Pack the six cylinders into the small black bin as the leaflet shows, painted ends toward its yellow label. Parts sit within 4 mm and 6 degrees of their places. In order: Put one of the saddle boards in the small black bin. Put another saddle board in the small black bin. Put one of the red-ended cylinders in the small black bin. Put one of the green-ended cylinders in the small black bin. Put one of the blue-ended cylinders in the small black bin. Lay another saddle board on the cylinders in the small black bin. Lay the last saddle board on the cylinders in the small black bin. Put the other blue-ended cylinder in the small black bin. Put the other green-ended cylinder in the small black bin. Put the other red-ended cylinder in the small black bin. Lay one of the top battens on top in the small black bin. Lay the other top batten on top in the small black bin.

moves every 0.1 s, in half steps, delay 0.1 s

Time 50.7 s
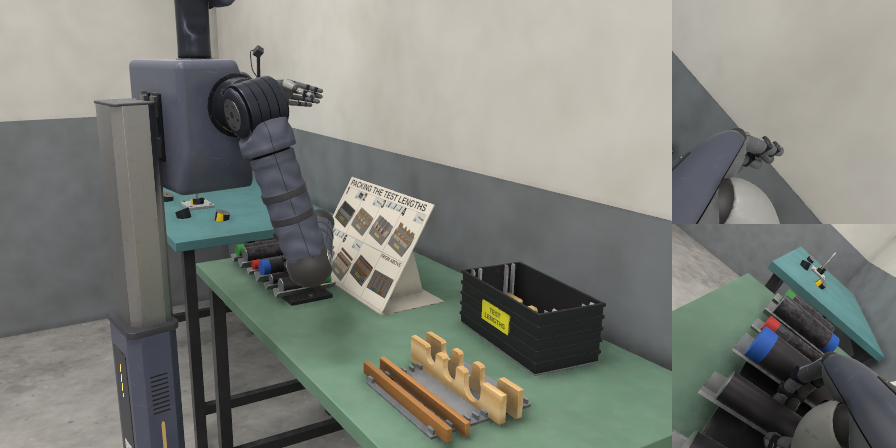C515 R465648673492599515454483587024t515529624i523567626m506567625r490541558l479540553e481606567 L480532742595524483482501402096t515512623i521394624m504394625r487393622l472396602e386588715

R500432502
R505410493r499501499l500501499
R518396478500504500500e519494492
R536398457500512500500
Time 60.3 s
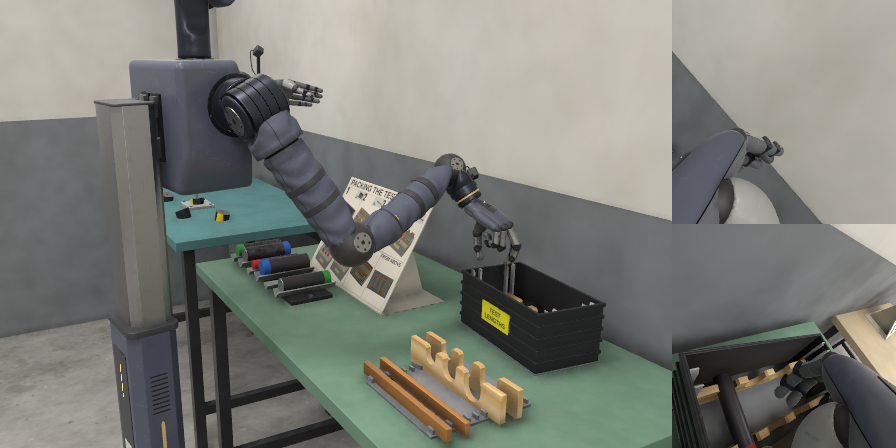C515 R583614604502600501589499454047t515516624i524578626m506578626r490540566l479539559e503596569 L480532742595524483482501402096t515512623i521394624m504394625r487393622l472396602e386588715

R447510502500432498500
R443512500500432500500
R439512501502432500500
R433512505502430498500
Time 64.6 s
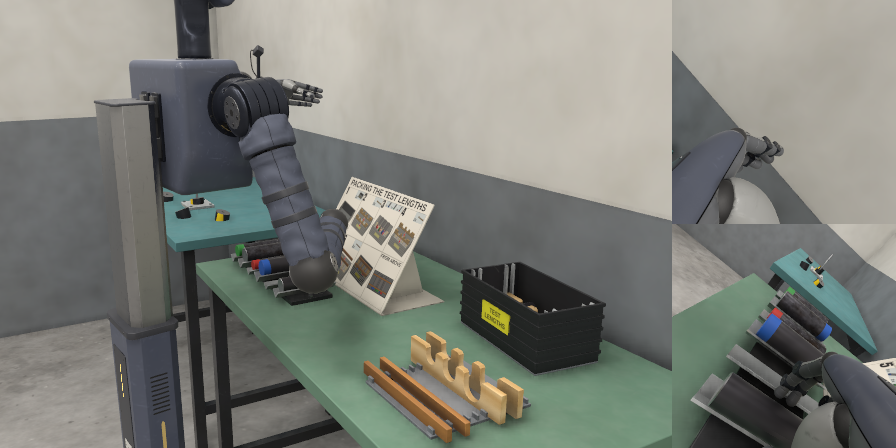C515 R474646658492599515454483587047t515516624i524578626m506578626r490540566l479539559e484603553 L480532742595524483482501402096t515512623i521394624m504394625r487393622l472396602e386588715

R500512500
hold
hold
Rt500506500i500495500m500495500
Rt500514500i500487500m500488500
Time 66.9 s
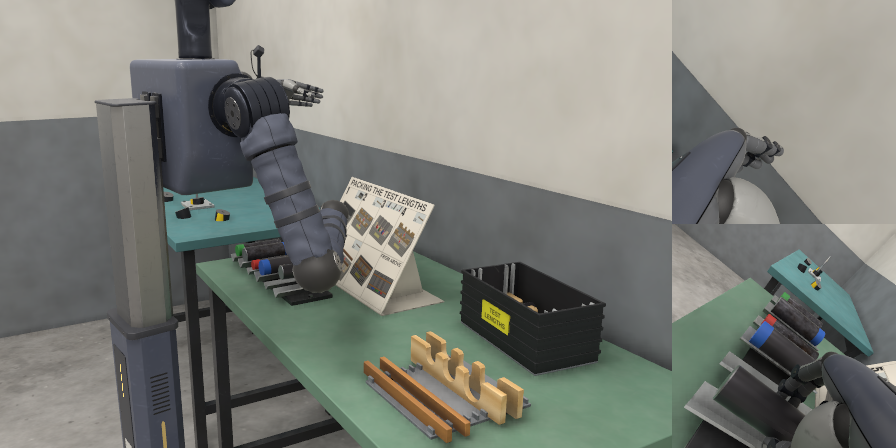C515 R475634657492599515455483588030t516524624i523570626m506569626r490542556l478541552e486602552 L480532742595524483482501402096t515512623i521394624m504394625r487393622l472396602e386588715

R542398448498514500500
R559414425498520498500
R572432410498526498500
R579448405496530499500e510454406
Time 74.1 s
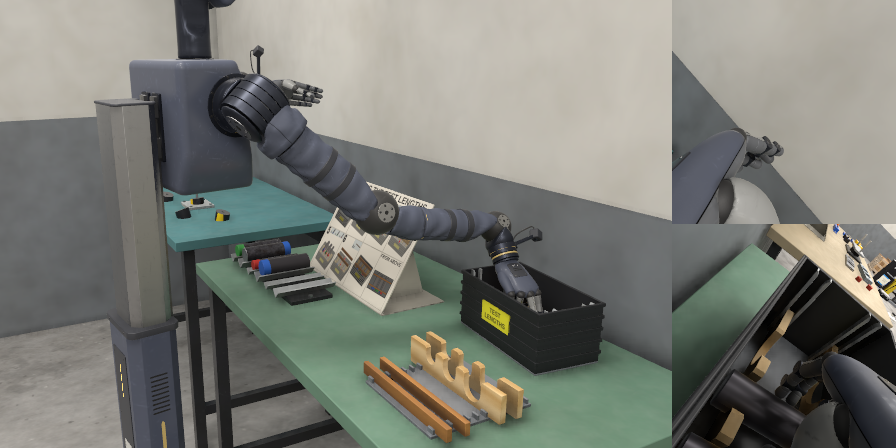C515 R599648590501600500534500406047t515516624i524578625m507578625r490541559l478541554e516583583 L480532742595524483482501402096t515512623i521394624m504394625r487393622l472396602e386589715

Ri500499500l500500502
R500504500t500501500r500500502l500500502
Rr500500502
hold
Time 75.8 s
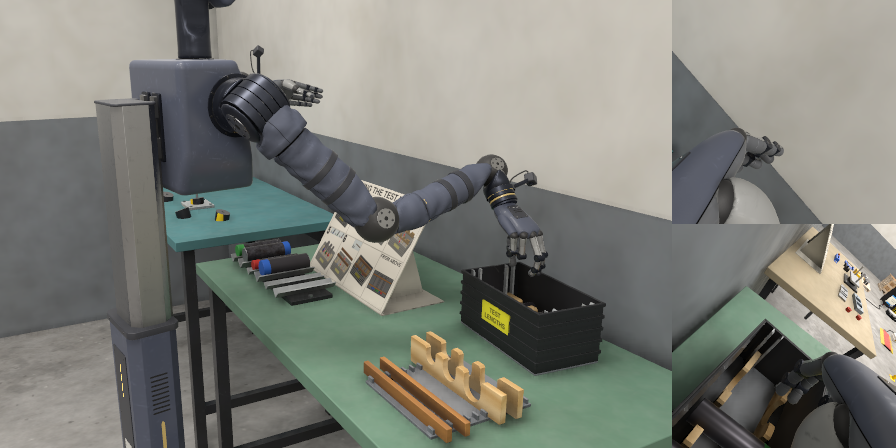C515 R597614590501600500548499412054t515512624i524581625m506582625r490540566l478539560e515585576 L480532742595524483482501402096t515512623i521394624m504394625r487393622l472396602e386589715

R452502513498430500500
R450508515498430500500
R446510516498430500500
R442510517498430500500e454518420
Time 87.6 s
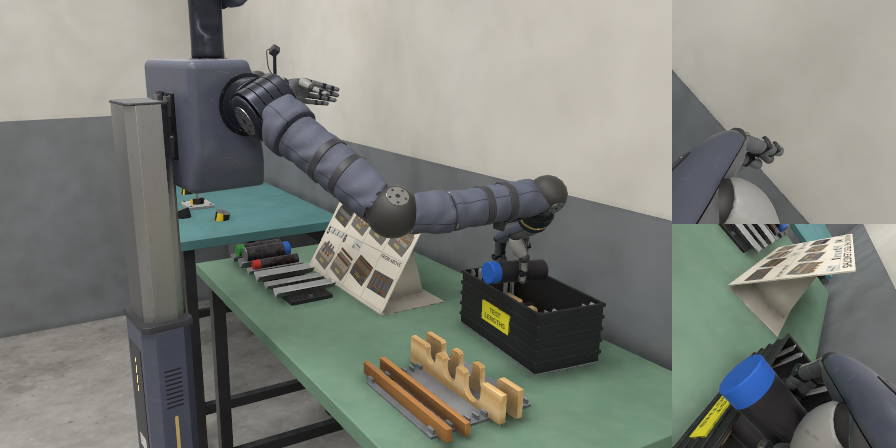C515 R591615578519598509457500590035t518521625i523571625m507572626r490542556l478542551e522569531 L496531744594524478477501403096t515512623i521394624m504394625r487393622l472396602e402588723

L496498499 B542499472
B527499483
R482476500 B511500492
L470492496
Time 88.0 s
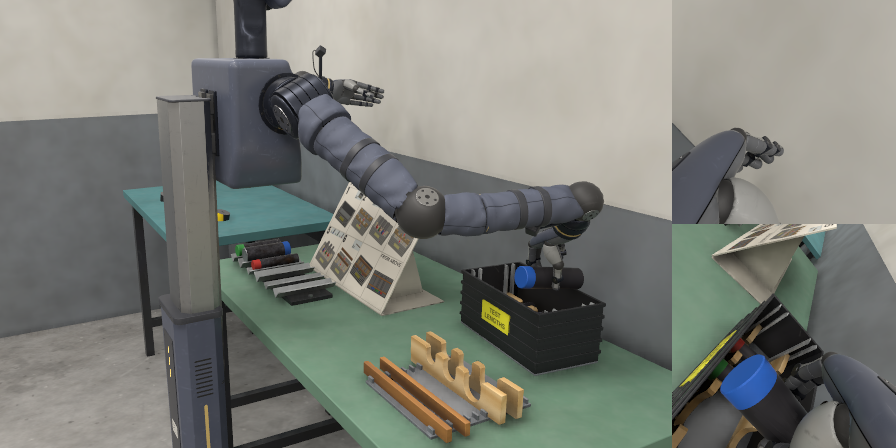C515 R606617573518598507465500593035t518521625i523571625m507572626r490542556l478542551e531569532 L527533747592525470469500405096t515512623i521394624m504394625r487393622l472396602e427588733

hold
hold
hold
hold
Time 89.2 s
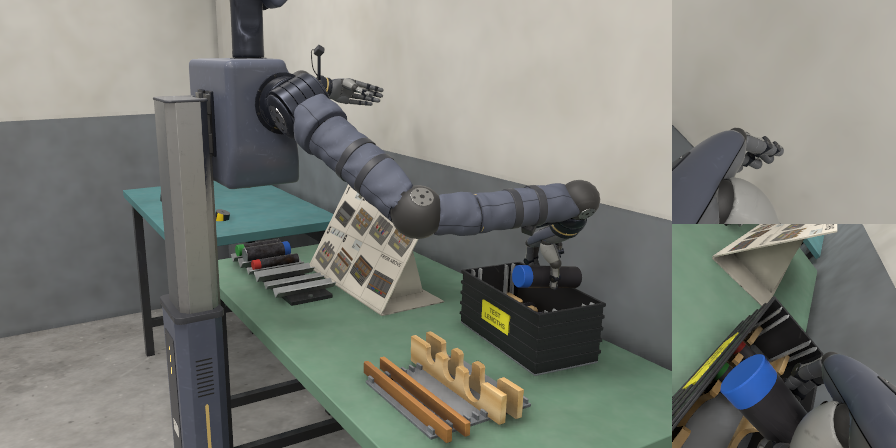C515 R604617573521597508464500593036t518521625i523571625m507572626r490542556l478542551e530570532 L524532747592525470469501405096t515512623i521394624m504394625r487393622l472396602e427589733

R489520498505494485500
R490538500504496491500
R494550501
R497560503
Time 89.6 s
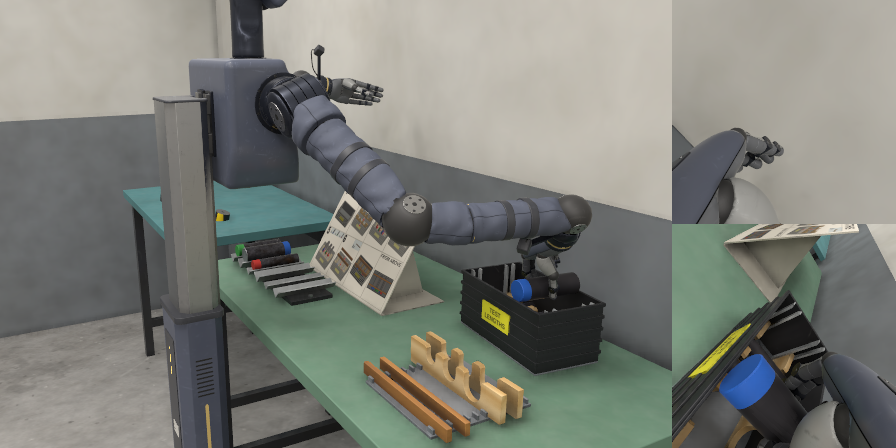C515 R604625573529595513461500592035t518521625i523571625m507572626r490542556l478542551e526575532 L524532747592524470469501405096t515512623i521394624m504394625r487393622l472396602e427589733

R496562501
R496558501
R492556500
R494544501
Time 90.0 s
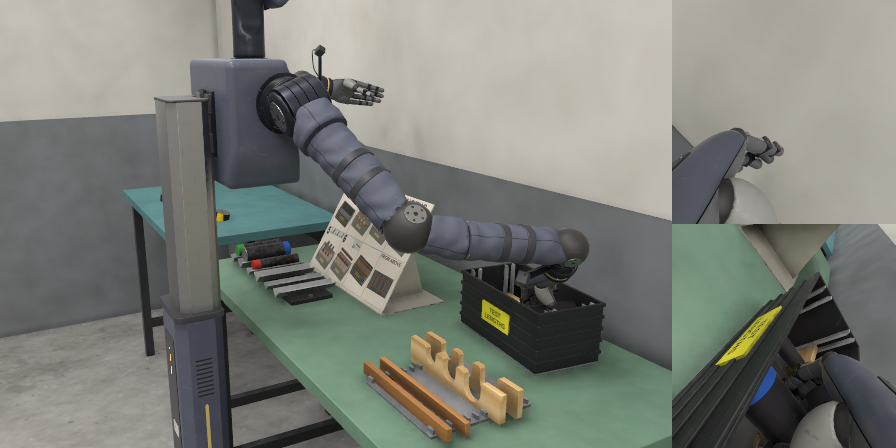C515 R604640573529595513461499592035t518521625i523571625m507572626r490542556l478542551e527578537 L525532747592525470469501405096t515512623i521394624m504394625r487393622l472396602e427589733

R494534501
R498518500
R496506499498500498500
R496494499
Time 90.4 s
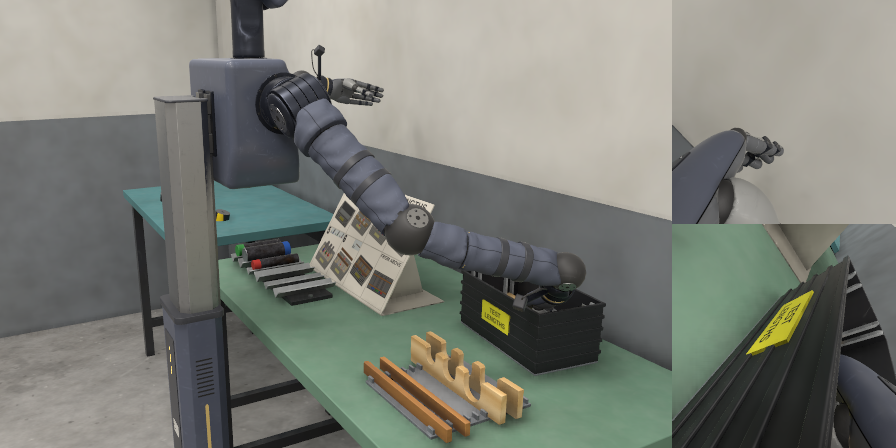C515 R604650573529595513461499592036t518521624i523571625m507572626r490542556l478542551e528581542 L524532747592525470469501405096t515512623i521394624m504394625r487393622l472396602e427589733

hold
hold
hold
hold
hold
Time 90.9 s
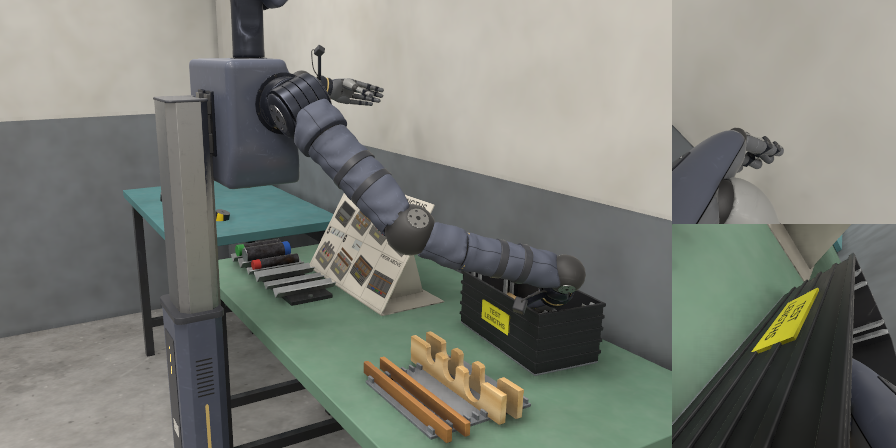C515 R604651573529595512460500592035t518521624i523571625m507572626r490542556l478542551e528581543 L524532747592525470469501405096t515512623i521394624m504394625r487393622l472396602e427589733

R494488501
hold
R494488501
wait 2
R497496503t501523494i499489498m499489496
R497494503t500507499i500497500m500497499
Rt500499500i500501500m500501500
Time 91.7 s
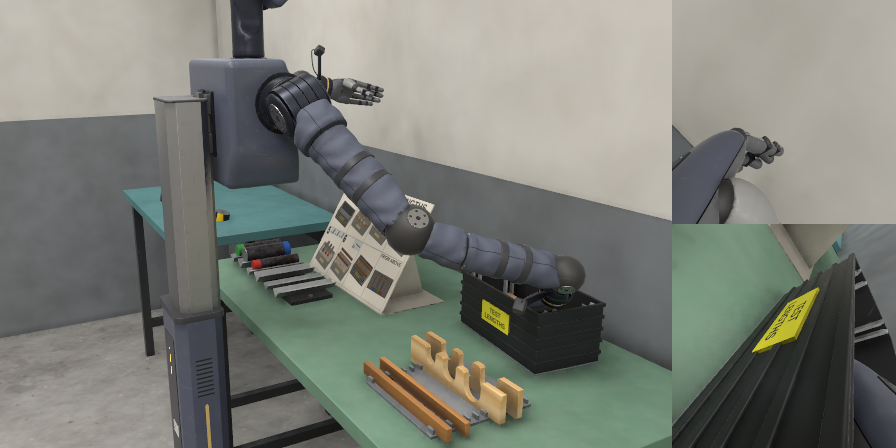C515 R604651573529595513461500592036t518521625i524571625m507572626r490542556l478542551e529581543 L524532747592524470469501405096t515512623i521394624m504394625r487393622l472396602e427589733

Rt500498500i500502500m500502500
Rt500497500i500503500m500504500
Rt499496499i500504499m500505499r500500501
Rt498493500i499509500m499509499r500498503l500499501
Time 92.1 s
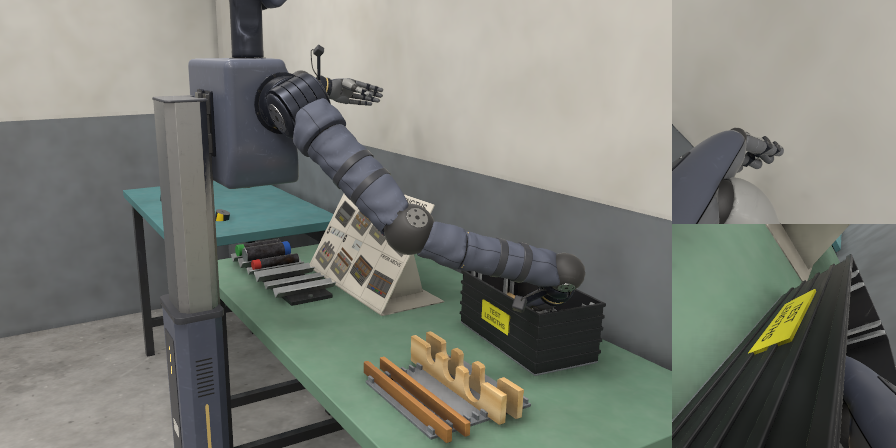C515 R604650573530595513461500592043t518517625i524575626m507574627r490542556l478542551e528581543 L524532747592524470469501405096t515512623i521394624m504394625r487393622l472396602e427589733

Ri500508500m499510499r500498506l501498505
Rt498497500i500503500m499511499r500499504l500498504
R495502503t499501500m499510499r500500503l501499506
R493492506m499510499r500500502
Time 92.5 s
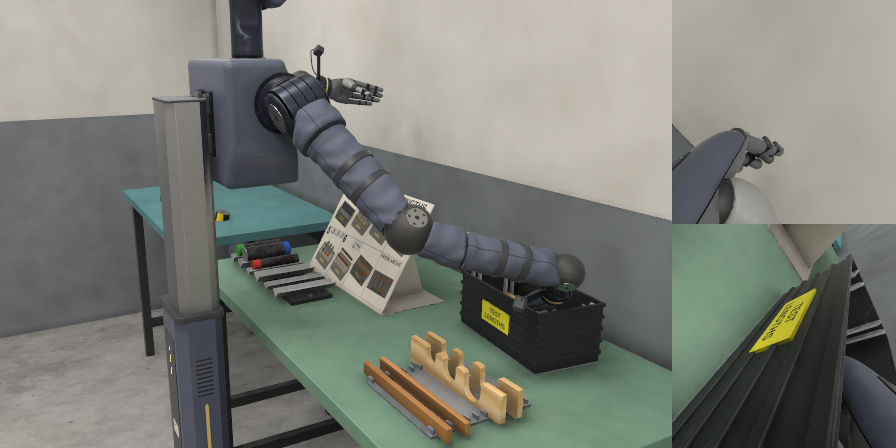C515 R604650572530595512461500592053t516512625i524581625m506578625r490541561l478540556e528580542 L524532746592524470469501405096t515512623i521394624m504394625r487393622l472396602e427589733

R493476508m500510500l501499504
R493452506r500500502l500500502
R494430501t499500500r500500502
R498410498m500497501r500500502
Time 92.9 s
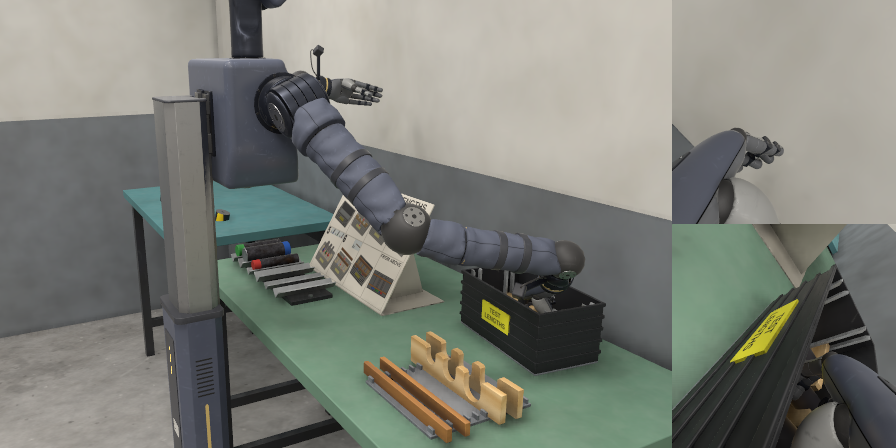C515 R604640574530595512461501592057t516513625i524581625m506588625r490540564l479539559e526579537 L524532747592524470469501405096t515512623i521394624m504394625r487393622l472396602e427589733

R500398498m500494501r500500502
R500398498500502500500m500494501e500464461
R500406498500506500500
R498428498500514498500
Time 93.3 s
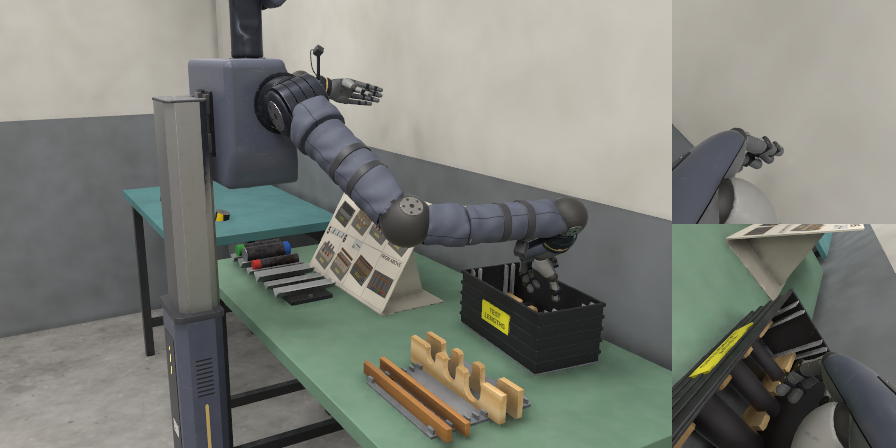C515 R603621573530595511462501592054t515512625i524581625m506582626r490540566l478539559e526574531 L524532747592524470469501405096t515512623i521394624m504394625r487393622l472396602e427589733

R496452499501522496500
R496474499501520496500
R498486498502516498500
hold
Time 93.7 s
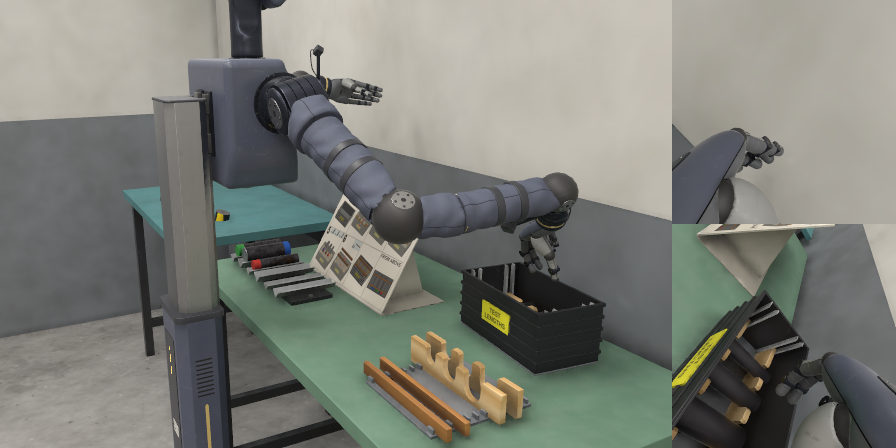C515 R603611573534594507476502597054t515512625i524581625m506581626r490540566l478539559e521570524 L523532747592524470469501405096t515512623i521394624m504394625r487393622l472396602e427589733

hold
R500500502
hold
hold
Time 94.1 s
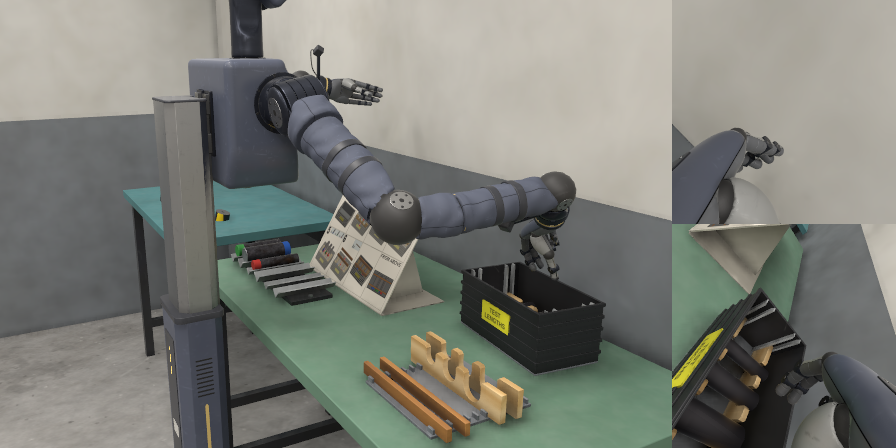C515 R603611573534594507477501597054t515512625i524581625m506581626r490540566l478539559e521570524 L524532747592524470469501405096t515512623i521394624m504394625r487393622l472396602e427589733

Rt500498500i499504501m500495498
Rt500490501i497512502m499481488
Rt500481500i495519500m499468471
Rt500479498i494518498m500469458
Rt500485497i494512497m501483464
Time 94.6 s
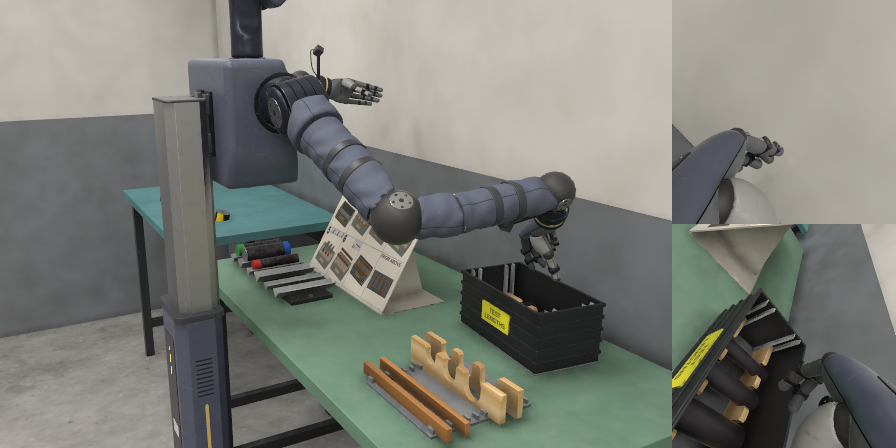C515 R603611573534594507477501597059t515503626i521593627m505561613r490540566l478539559e521570524 L524532747592524470469501405096t515512623i521394624m504394625r487393622l472396602e427589733

Ri496506498m501494478
hold
Rm500499496
hold
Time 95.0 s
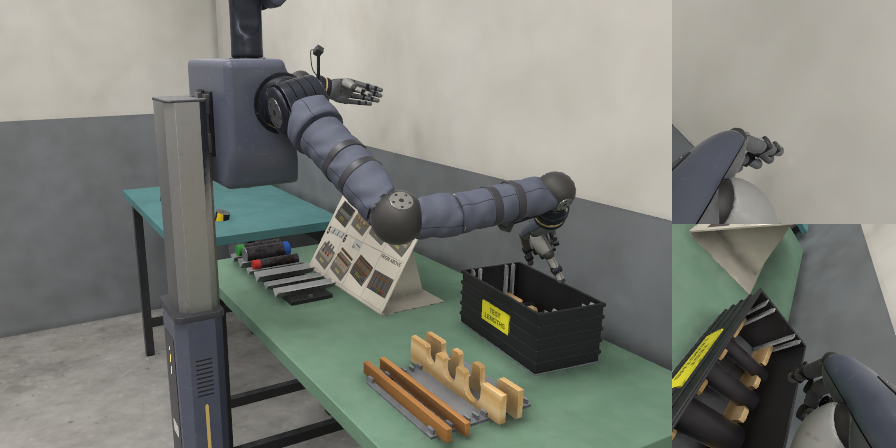C515 R603611573534594507477501597071t515488623i515606624m506544576r490540566l478539559e521570524 L524532747592524470469501405096t515512623i521394624m504394625r487393622l472396602e427589733

Rt500506502i500498501m500500499
R500500498500508498500t500517502i500490502
R498498498499518496500t500517502i500489502
R491500496499536494500t500512500i500487501
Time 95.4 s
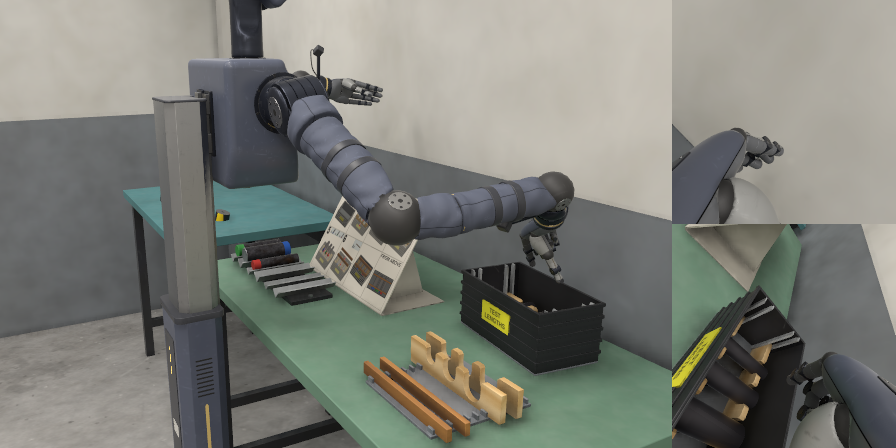C515 R603611573535593505481502598058t515498625i515599625m506543574r490540566l478539559e520570523 L524532747592524470469501405096t515512623i521394624m504394625r487393622l472396602e427589733

R486500493500554492500t500509500i500489500
R484500491503564487500t500511500i500490500
R484500491505566485500t500512500i500490500e434524482
R482500492507566484500t500510500i500490500e433544501
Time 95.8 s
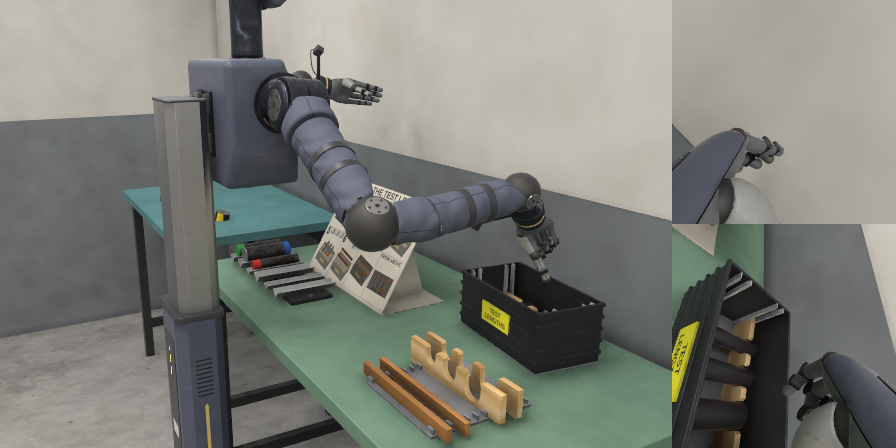C515 R600611570542590488527500596034t515514625i515584626m506543574r490540566l479539559e506573516 L523532747592524470469501405096t515512623i521394624m504394625r487393622l472396602e427589733

R481500490507568486500t501507500i500490500e433560521
R478500484509568486500t501502500i500495500e432574544
R477500480511568487500t500502500i500495500e432584564
R474500477514568489500t500504499i500493499
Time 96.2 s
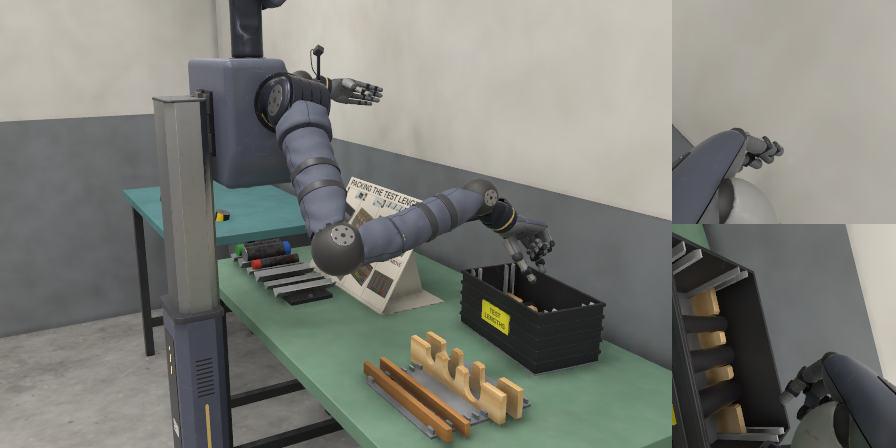C515 R596611567542587475565490576024t515520625i515575626m506543574r490540566l479539559e495583521 L524532747592524470469501405096t515512623i521394624m504394625r487393622l472396602e427588733

R472500477517568492500t500501500i500497500
R470502474518568496500
R469502470518566498500t500499500
R466502467518564498500
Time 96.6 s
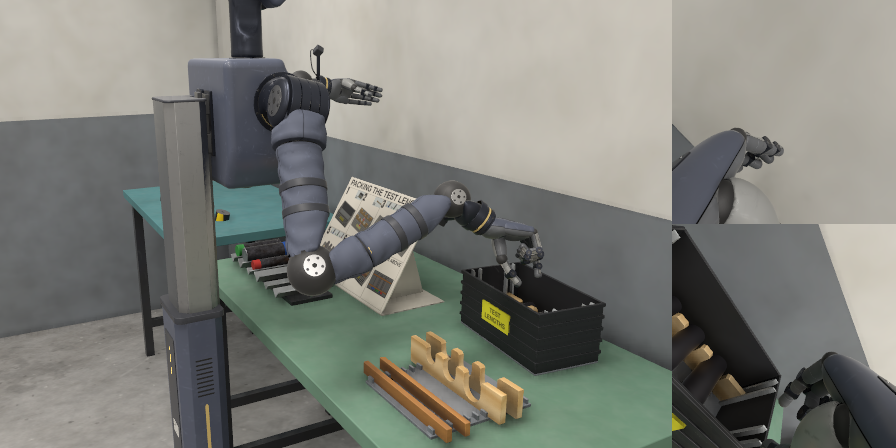C515 R590611561532589468592479533021t515521625i515572626m506543574r490540566l479539559e484599538 L524532747592524470469501405096t515512623i521394624m504394625r487393622l472396602e427588733

R462500466518564498500
R457502464518562498500e482526566
R456502461520560500500e490514537
R456502457519558504500e500506516
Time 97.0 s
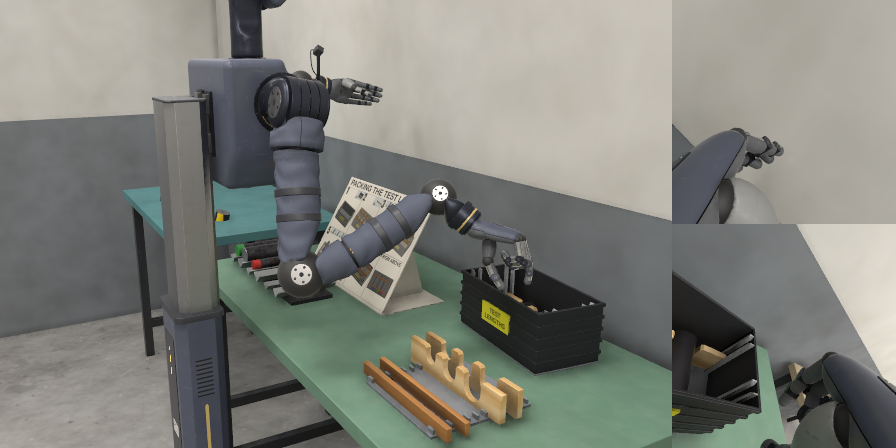C515 R581611553520593469596475486021t515521624i515572626m506543574r490540566l479539559e478606554 L524532747592524470469501405096t515512623i521394624m504394625r487393622l472396602e427589733

R455502455520558508500e507500505
R452502451519556510500e512500510
R448502450517554513500e515500505
R446510449517552513500e509498494
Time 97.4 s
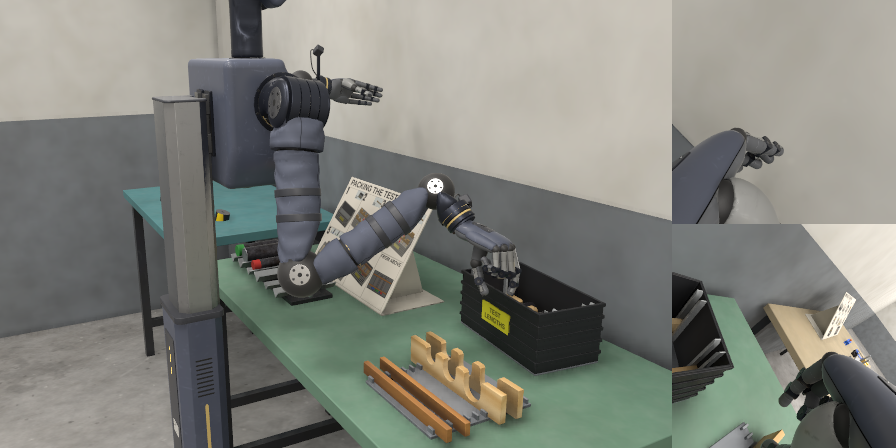C515 R568611541503598479579485440021t515521624i515572626m506543574r490540566l479539559e478607557 L524532747592524470469501405096t515512623i521394624m504394625r487393622l472396602e427589733

R445522447515550513500e502500498
R445546447513546513500e486504511
R448566452509540512500
R459576464506528509500
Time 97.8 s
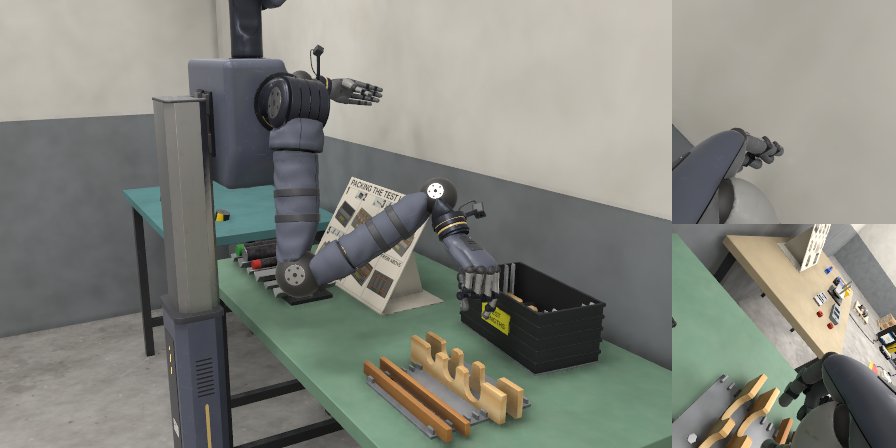C515 R558618531491599489557496418021t515521624i515572626m506543574r490540566l479539559e476607557 L524532747592524470469501405096t515512623i521394624m504394625r487393622l472396602e427589733

R475574479503518505500e468500505
R488556490e475496487
R497534497e484494481
R500518500e493496487
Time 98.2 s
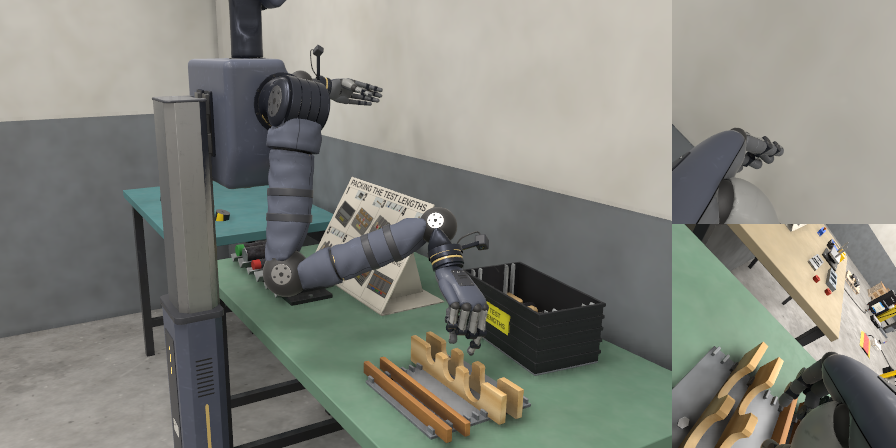C515 R552631527486599492547500412021t515521624i515572626m506543574r490540566l479539559e470607558 L524532747592524470469501405096t515512623i521394624m504394625r487393622l472396602e427589733

hold
hold
hold
hold
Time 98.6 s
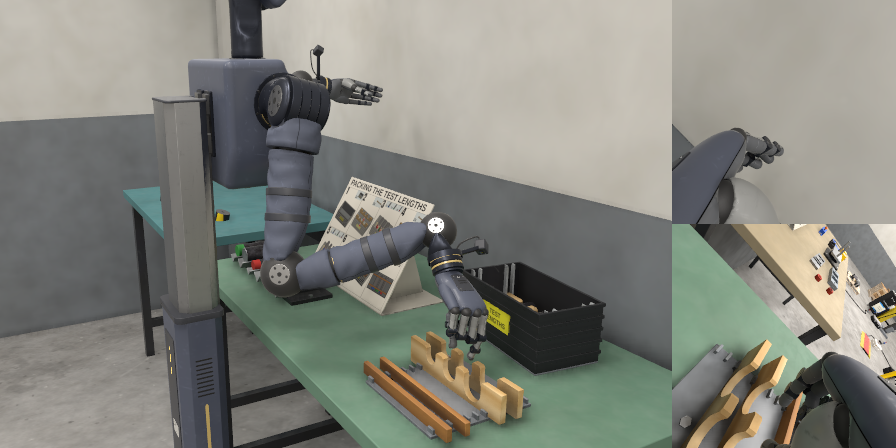C515 R552633527486599492548500412021t515521624i515572626m506543574r490540566l479539559e469606556 L524532747592524470469501405096t515512623i521394624m504394625r487393622l472396602e427589733

hold
R502502500
R504502499
hold
hold
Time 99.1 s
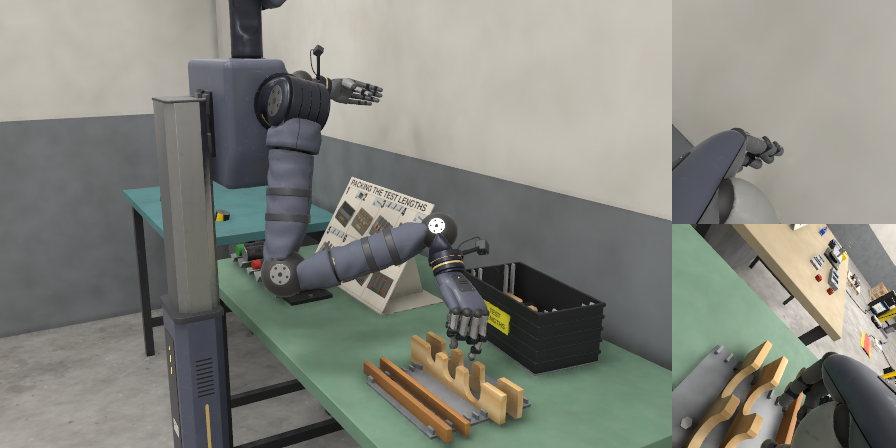C515 R553633527487599492548500412021t515521624i515572626m506543574r490540566l479539559e469607556 L524532747592524470469501405096t515512623i521394624m504394625r487393622l472396602e427589733

hold
R500506500500502500500e499498494
R498514502500504500500e497496486
R498528502e493492479
R500538500e492490471
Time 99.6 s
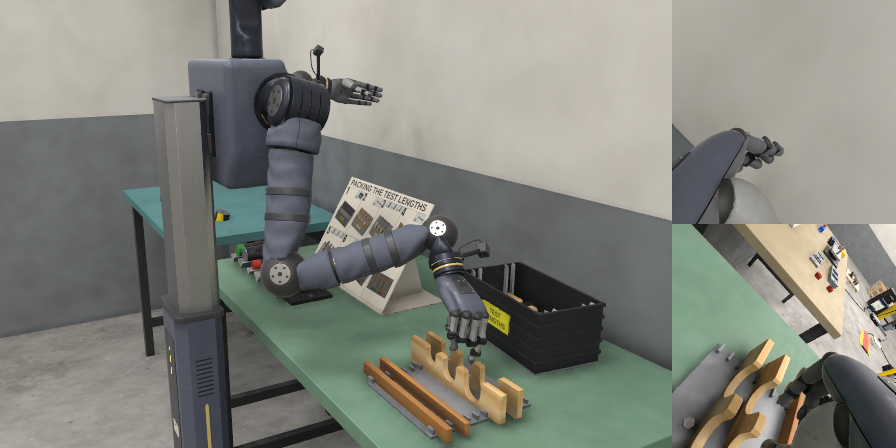C515 R553635528486599493546500411021t515521624i515572626m506543574r490540566l479539559e469606555 L524532747592524470469501405096t515512623i521394624m504394625r487393622l472396602e427589733

R500542500e492488471
R500542500e493492485
R500532498
R500520500
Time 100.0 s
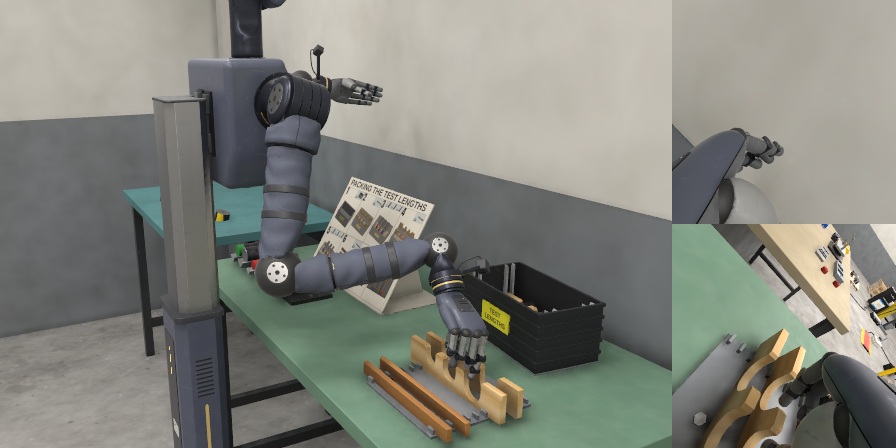C515 R553645527486599493546500411021t515521624i515572626m506543574r490540566l479539559e467604550 L524532747592524470469501405096t515512623i521394624m504394625r487393622l472396602e427588733

hold
hold
Rt500504500i500494500
Rt500512500i501486500
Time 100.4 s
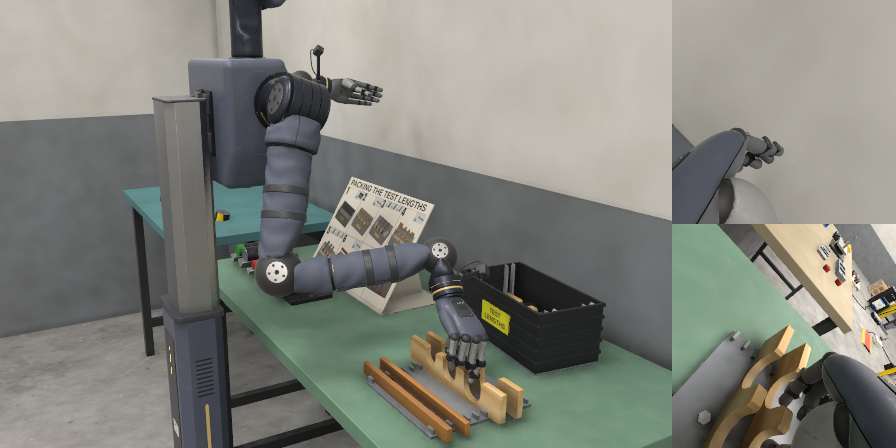C515 R553646528486599493546500411021t515521624i515572626m506543574r490540566l479539559e467604551 L524532747592524470469501405096t515512623i521394624m504394625r487393622l472396602e427588733

Rt500512500
Rt500510500i500492499
Rt500503498i500494497
Rt501508496i502488495m500500497r500500498l500500498
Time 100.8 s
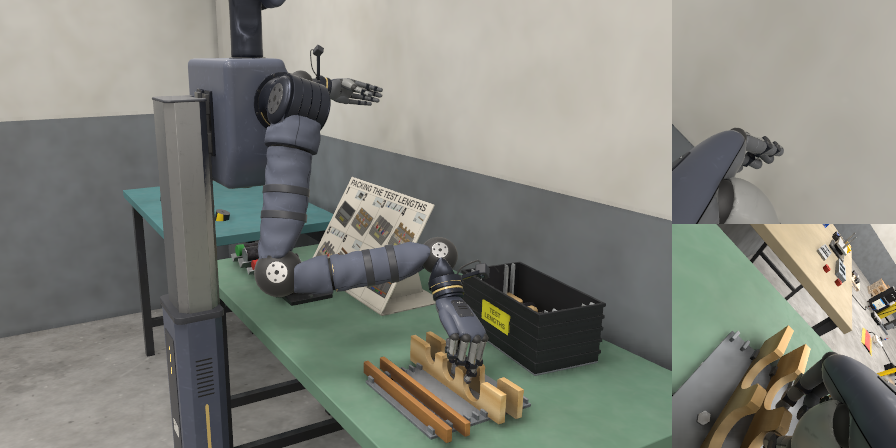C515 R553645528486599493546500411010t515529625i515564627m506543574r490540566l479539559e467604551 L524532747592524470469501405096t515512623i521394624m504394625r487393622l472396602e427588733

Rt502514495i503482494r500500497l501500497
Rt501516495i502484495m500500497
Ri502485495m500500497r500500497l501501498
Rm500500497r500500497l500500498
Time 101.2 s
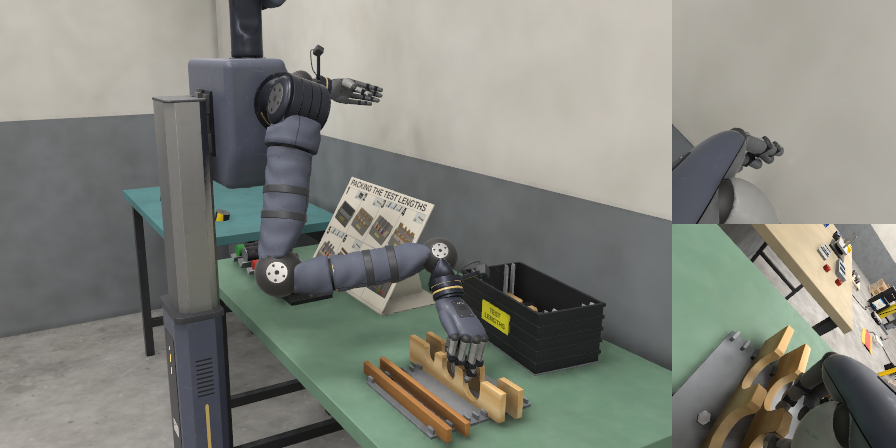C515 R553646528486599493546500411010t515528624i515562625m506544571r490540562l479540556e467604551 L524532747592524470469501405096t515512623i521394624m504394625r487393622l472396602e427588733

Rm500500497l500500498
R500498500m500500497r500500497l500500498
R500488500
R500472500t502516496m500500497r500501497l500501498
